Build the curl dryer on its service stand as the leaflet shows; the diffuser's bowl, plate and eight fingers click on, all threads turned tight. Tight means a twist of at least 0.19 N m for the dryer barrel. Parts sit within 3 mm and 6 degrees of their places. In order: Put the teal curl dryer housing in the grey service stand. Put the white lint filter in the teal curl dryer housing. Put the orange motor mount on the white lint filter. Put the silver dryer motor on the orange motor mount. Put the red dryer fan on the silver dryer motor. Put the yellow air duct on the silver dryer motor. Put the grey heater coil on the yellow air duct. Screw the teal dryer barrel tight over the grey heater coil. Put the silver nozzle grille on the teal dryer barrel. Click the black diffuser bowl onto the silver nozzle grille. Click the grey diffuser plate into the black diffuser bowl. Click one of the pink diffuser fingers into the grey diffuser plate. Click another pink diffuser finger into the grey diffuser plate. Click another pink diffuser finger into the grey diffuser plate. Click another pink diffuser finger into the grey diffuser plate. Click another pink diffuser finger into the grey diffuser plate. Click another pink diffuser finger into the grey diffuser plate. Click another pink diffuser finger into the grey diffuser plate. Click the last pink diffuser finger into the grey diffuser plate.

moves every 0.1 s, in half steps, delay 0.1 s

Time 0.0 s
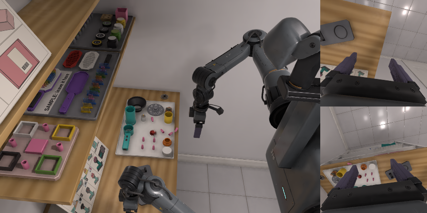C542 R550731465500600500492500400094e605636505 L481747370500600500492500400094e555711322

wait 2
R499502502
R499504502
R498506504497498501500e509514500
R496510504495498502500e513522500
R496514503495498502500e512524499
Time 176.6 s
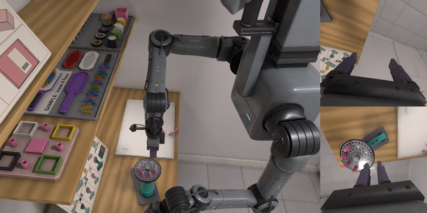C542 R500737432502600497510503599023e503638501 L493746349453588489513494401094e602728375

R514552601499538497500
R514552601499538497500e524528595
R514552601497538496500e532528592
R516552602498538495500e540530594
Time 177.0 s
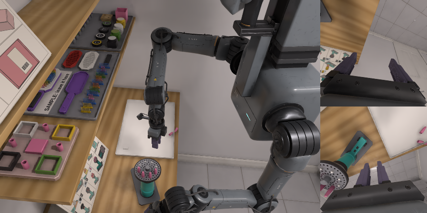C542 R503749455503600495539503592023e507646523 L493746349453588489513494401094e602728375

R514552601498538495500e545522589
R516554602497536496500
R515552599499536497500
R513556598500534496500
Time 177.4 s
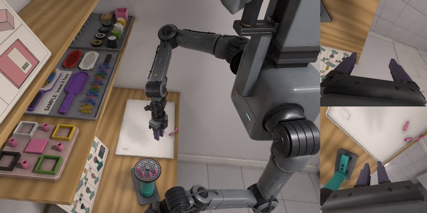C542 R507760477504600492564503577023e517652544 L493746349454588489513494401094e602728375

R513560598500530496500
R514562597499526497500
R514564592499524497500
R512560584499520497500e537514530
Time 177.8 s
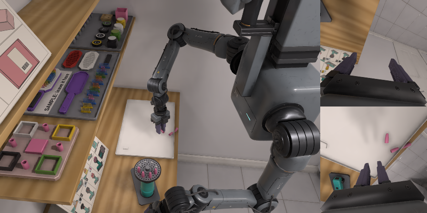C542 R510773499505599491580501560023e529657558 L493746349453588489513494401094e602728375

R509554572498516499500
R505538552498512499500
R504524531500506500500e521514513
R502510514e514514507
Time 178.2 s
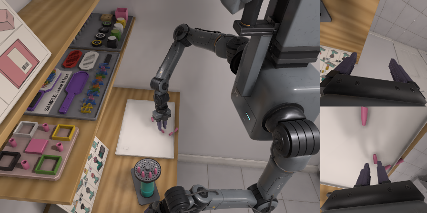C542 R512785515506599489587500549023e536660563 L493746349454588489513494401094e602728375

hold
hold
hold
hold
R501512498500502500500
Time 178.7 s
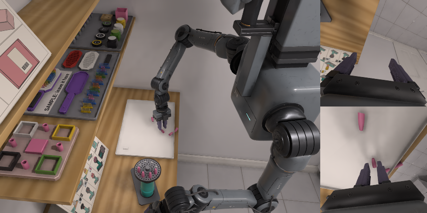C542 R512786517506599489588500548023e538662564 L493746349453588488513494401094e602728375

R502524496501504498500
R502528496
R501526498
R501516503
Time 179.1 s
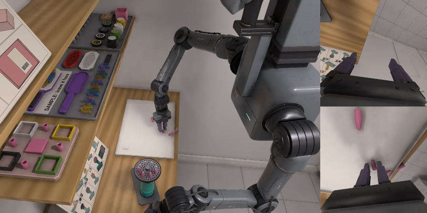C542 R512790516506599489588499547023e537664563 L493746349454588488513494401094e602728375

hold
hold
hold
hold
R500500500500502500477
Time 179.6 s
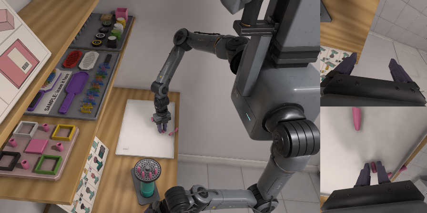C542 R512792516506599489588499547023e536665562 L493746349454588488513494401094e602728375

hold
hold
hold
hold
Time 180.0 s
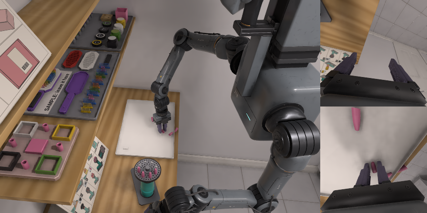C542 R512792516506599489589499546017e536665562 L493746349453588488513494401094e602728375

hold
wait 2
R500492500
R498480499
R496460489496490500500
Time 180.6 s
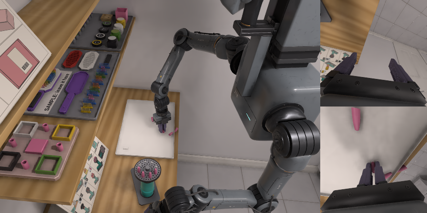C542 R513792516506599489589499546013e537665562 L493746349454588488513494401094e602728375

R493436474487476498500
R488432453479460498500
R483444436469444500500
R482456424463434502500e478482487
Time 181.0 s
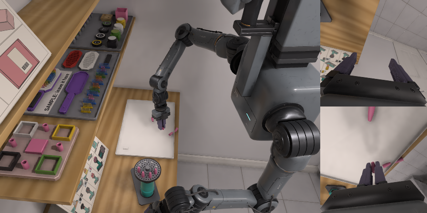C542 R511780511509598482579504561013e538660565 L493746349453588489513494401094e602728375

R479458420461434507500e469490478
R479460422459436511500e471492477
R480460423455438513500
R479460420453440517500
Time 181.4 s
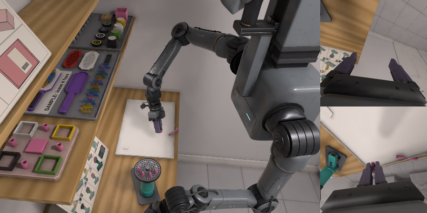C542 R507770493519590461540529587013e532657561 L493746349453588488513494401094e602728375

R479458422453442521500
R479458425452444525500
R479458425450448529500
R479458422449452530500
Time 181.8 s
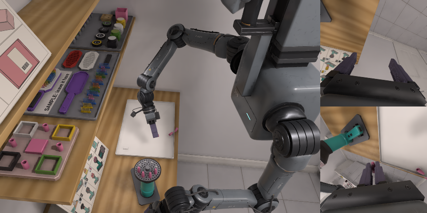C542 R502761476528576442494562578013e526657555 L493746349454588488513494401094e602727375

R479456422447454534500
R478456424446456536500
R479458427445460538500
R479456427444466541500
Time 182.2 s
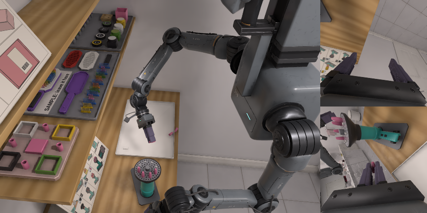C542 R497751459536557426453579539013e521659548 L493746349454588488513494401094e602727375

R479456427443470543500
R477456426444474546500
R477456426444476546500
R478458428442480545500
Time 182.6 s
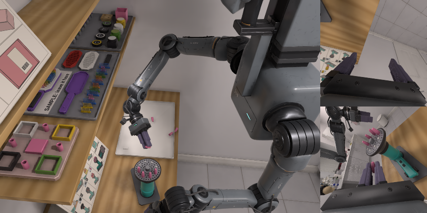C542 R492742442540535415424565491013e517664540 L493746349454588488513494401094e602727375

R479460427441486546500
R479474429443492547500
R479494436446494545500
R484512452459498533500
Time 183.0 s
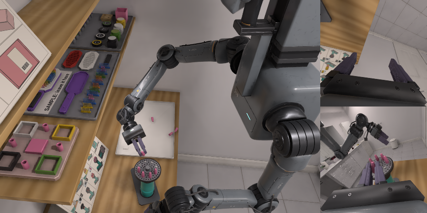C542 R487733427543511410411523461013e515674529 L493746349454588488513494401094e602727375

R493524474479500516500
R496522494493500505500
R498512499
hold
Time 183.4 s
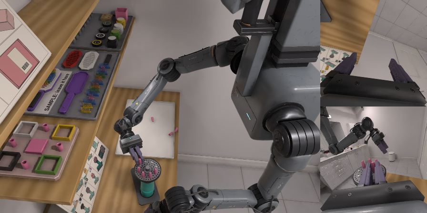C542 R485737420543500410410500457013e516684518 L493746349454588488513494401094e602727375

R500500500
hold
hold
hold
R500508500
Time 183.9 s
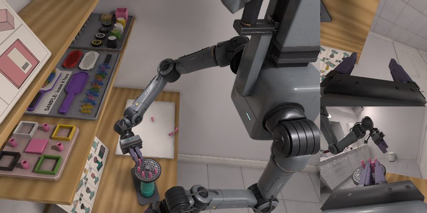C542 R485737420543500410410500457013e516684518 L493746349453588488513494401094e602727375

R500516500498500499500
R501518498
R503516499
R500514500
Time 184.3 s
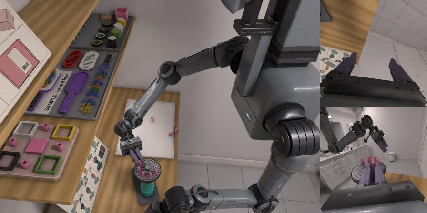C542 R485740420543499410410500457013e517686515 L493746349454588488513494401094e602727375

R502514501
R504518502503502499500
R506522501
hold
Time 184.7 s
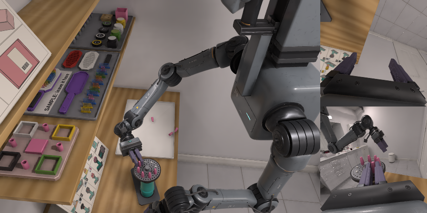C542 R485741420543498410410499457013e518688514 L493746349453588488513494401094e602727375

hold
R505512503
R504506502
R502498501
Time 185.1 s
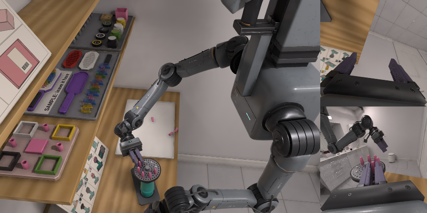C542 R485741420543498410410499457013e518688514 L493746349453588488513494401094e602727375

R500492500
hold
hold
hold
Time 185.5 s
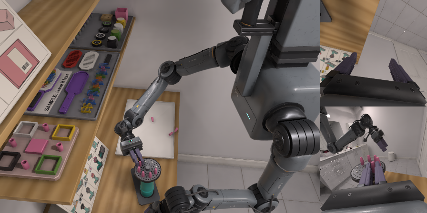C542 R485741420543500410410500457013e517686516 L493746349454588489513494401094e602728375

hold
R500496500
hold
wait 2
R500502500498500499510
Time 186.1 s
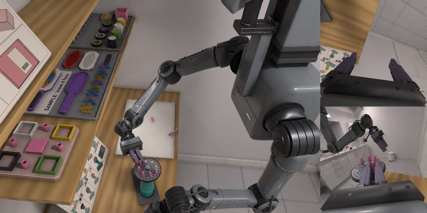C542 R485740420543500410410500457013e517686516 L493746349454588488513494401094e602727375

R500506500
hold
R500502500
hold
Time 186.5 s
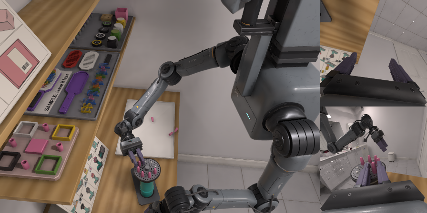C542 R485741420543499410410500457023e517687515 L493746349453588488513494401094e602727375

R499502502
R494498513
R490492524503500499500
R493474537510500503500
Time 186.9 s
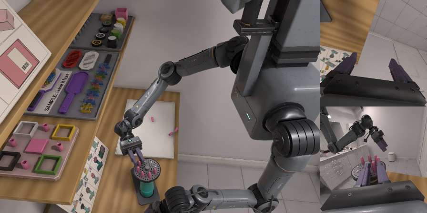C542 R484741421543499410410500457023e517687516 L493746349454588488513494401094e602727375

R502464550520498505500
R509496576536500509500
R514536597546500512500
R518554607549500513500
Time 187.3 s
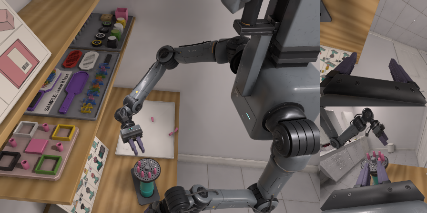C542 R485738435542520411409504458023e514672529 L493746349453588489513494401094e602727375

R515556608551502514500e498416544
R512556609551502514500e510436543
R514558610550502516500e517456542
R514556610550502516500e520474541
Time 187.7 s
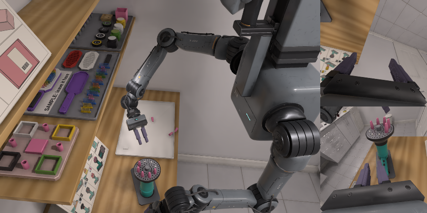C542 R488751459536555425408509463023e515655540 L493746349453588489513494401094e602728375

R514556610553504515500e525484539
R513554612552504517500e529492539
R512552614550504516500e524494532
R512552614550506516500e523504530
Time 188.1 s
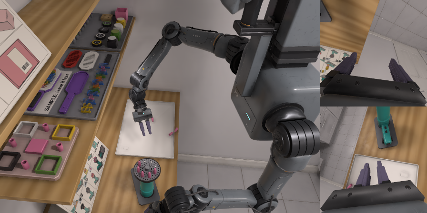C542 R491763484525583451405510470023e520651549 L493746349453588489513494401094e602728375

R511550613549506518500e524508528
R513550612546506516500e521508521
R512548611543506517500e524514523
R511548613538506517500e529526526
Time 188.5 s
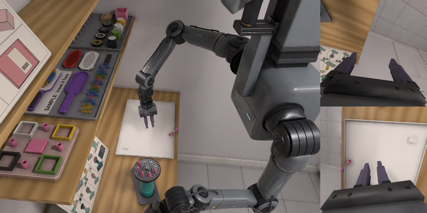C542 R494773509512598482403507478023e526652555 L493746349453588489513494401094e602728375

R514548610535504515500e530528524
R511542599530504513500
R509536585524504510500
R505526561516502508500
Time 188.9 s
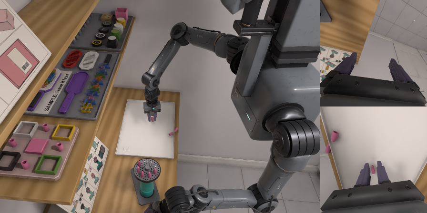C542 R497783532501600506402502482023e532657560 L493746349453588489513494401094e602728375

R504516536509502504500
R503506517505502503500
R500502504
hold
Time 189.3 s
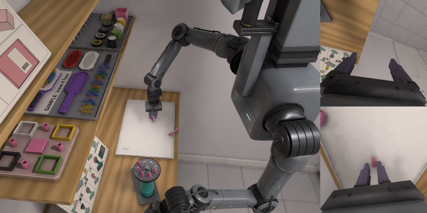C542 R498786539498599513401500484023e533658562 L493746349453588488513494401094e602728375

hold
R500500500
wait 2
R498512499
R498524499
R499528497498500499500
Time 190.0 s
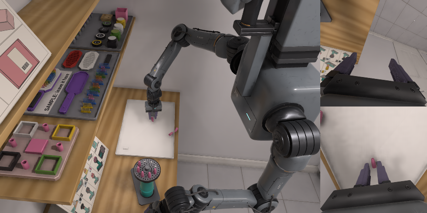C542 R497788539498599513401500484023e533659561 L493746349453588488513494401094e602728375

R500524500
R500514500
hold
hold
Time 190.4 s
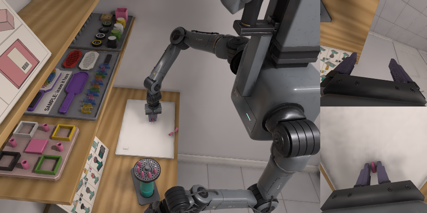C542 R497792539498599512401500484023e532662559 L493746349454588488513494401094e602728375

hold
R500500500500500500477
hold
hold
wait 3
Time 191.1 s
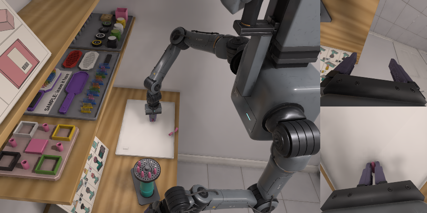C542 R497792539498599512401500484013e532662559 L493746349453588488513494401094e602728375

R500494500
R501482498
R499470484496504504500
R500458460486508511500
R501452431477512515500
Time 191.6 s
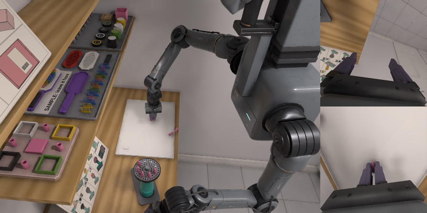C542 R497789537497599511401499485013e533660561 L493746349453588489513494401094e602728375

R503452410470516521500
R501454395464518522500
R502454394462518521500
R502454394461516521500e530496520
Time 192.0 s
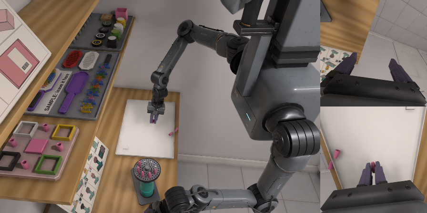C542 R498778519483598490402482498013e542657568 L493746349454588489513494401094e602728375

R502452394459516520500e522498513
R501450391458516517500
R505450393458516517500
R505450393458514517500
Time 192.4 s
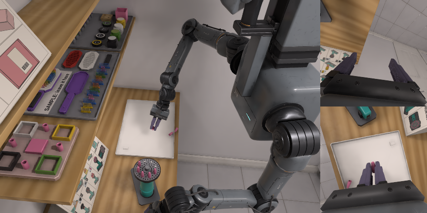C542 R498767495467588466406471518013e547657571 L493746349454588489513494401094e602728375

R504450394457514514500
R504450394455512513500
R504448394455512513500
R505448395455510513500e475548470
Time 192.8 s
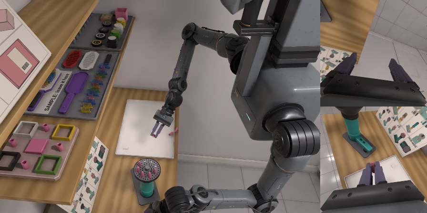C542 R499756472453569444412470537013e547662570 L493746349453588488513494401094e602728375

R505448395453510512500e471554463
R505448395454508511500e472564453
R506448398454506511500e474570445
R506448398454506511500e476574436
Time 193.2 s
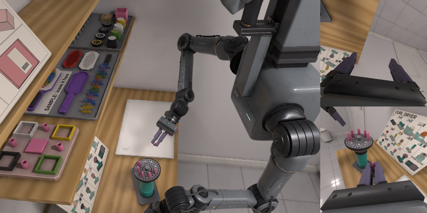C542 R500744449444542429418479553013e541674562 L493746349453588488513494401094e602728375

R509450397453504510500e480580428
R508466403455502509500e488580420
R507492419461502507500e497576420
R505510442473500504500
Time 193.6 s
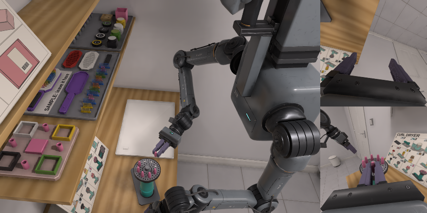C542 R502734426439512421420493560013e537691547 L493746349454588488513494401094e602728375

R504522470487500503500
R501520494
R500510500500500500500
hold
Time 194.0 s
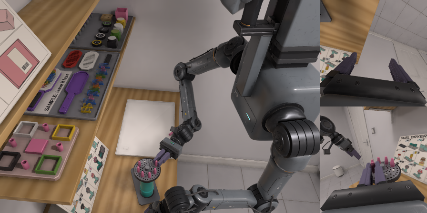C542 R502737418439500421421499561013e538700537 L493746349454588488513494401094e602728375

hold
hold
hold
R497508501
R496514500
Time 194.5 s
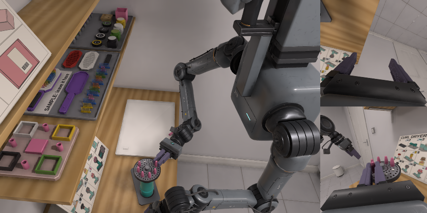C542 R502737418439500421421499561013e538700537 L493746349453588488513494401094e602728375

R498516499
R500516500
R499518502
R499516502
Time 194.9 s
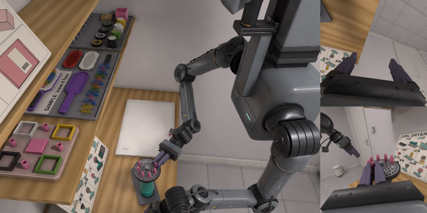C542 R502741418439500421421499561013e539701536 L493746349453588488513494401094e602728375

R499520502
R499524502
hold
hold
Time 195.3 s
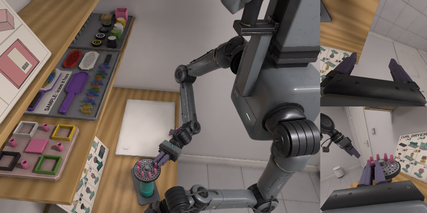C542 R502741418439497420420500561013e539702535 L493746349453588488513494401094e602728375

R499514502
R499506502
R499500502
R499494502
